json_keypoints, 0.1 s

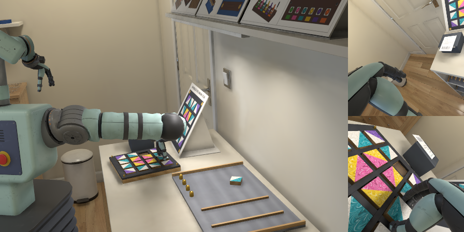R 508 -378 37, 0 0 -100, 82 57 0, 38, tips 13 13 105, 18 64 105, 3 64 105. L 402 54 379, -1 0 -100, -100 0 1, 81, tips 13 10 103, 18 -89 104, 3 -90 105. Base. Camera -1067 -868 717, 92 25 -29, 24 -97 -8
{"right": {"points": [507.7, -377.6, 157.4, 483.8, -394.5, 37.4, 531.9, -361.4, 37.4], "thumb": [12.9, 13.3, 104.5], "index": [17.8, 64.4, 105.1], "middle": [3.1, 64.4, 105.4]}, "left": {"points": [402.2, 53.8, 498.7, 351.3, 54.1, 379.0, 451.9, 54.2, 378.5], "thumb": [12.7, 10.3, 103.3], "index": [17.8, -89.0, 104.3], "middle": [3.4, -89.5, 105.2]}, "base": [0.0, 0.0, 0.000]}

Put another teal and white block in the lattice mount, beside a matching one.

{"right": {"points": [507.7, -377.6, 157.4, 482.9, -395.1, 37.4, 532.9, -360.7, 37.3], "thumb": [12.9, 12.9, 104.6], "index": [17.8, 65.7, 105.1], "middle": [3.1, 65.7, 105.4]}, "left": {"points": [402.2, 53.8, 498.8, 351.3, 54.1, 379.0, 451.9, 54.2, 378.5]}, "base": [-0.1, -0.1, 0.000]}
